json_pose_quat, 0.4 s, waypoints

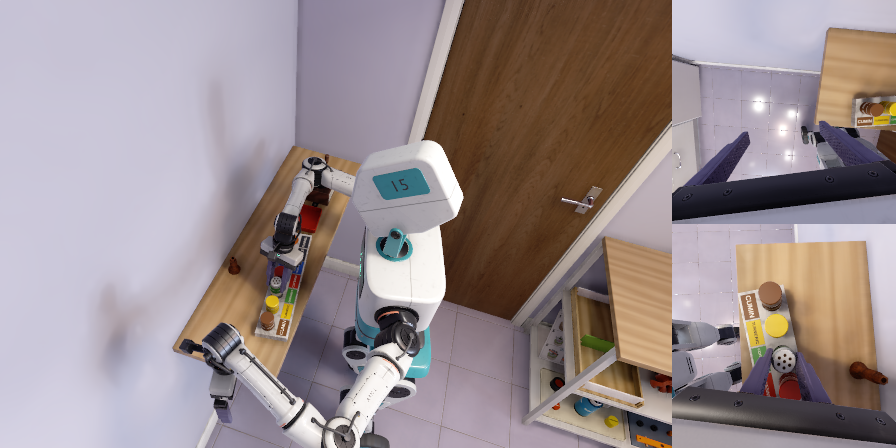R 403 -37 80, 10 21 -97, 91 -42 0, 41. L 441 369 234, 0 0 -100, 0 -100 0, 128. Base. Camera 258 752 1335, -2 -65 -76, -99 -7 9
{"right": {"position": [0.403, -0.037, 0.080], "rotation": [0.063, -0.836, -0.536, -0.099], "gripper": 0.041}, "left": {"position": [0.441, 0.369, 0.234], "rotation": [0.000, 1.000, 0.001, 0.000], "gripper": 0.128}, "base": [0.000, 0.000, 0.000]}

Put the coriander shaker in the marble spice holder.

{"right": {"position": [0.404, -0.037, 0.074], "rotation": [0.063, -0.836, -0.536, -0.100], "gripper": 0.033}, "left": {"position": [0.441, 0.370, 0.234]}}
